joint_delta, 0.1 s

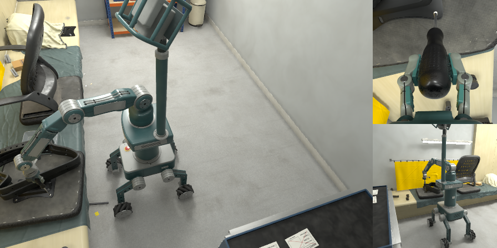R joints -14 73 59 -1 48 -60, 649 159 261, 0 -1 -100, -96 26 0, 31. Base. Camera 192 1013 1569, -28 -59 -75, -94 33 9

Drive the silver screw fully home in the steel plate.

R503501503506494783469 B500500500
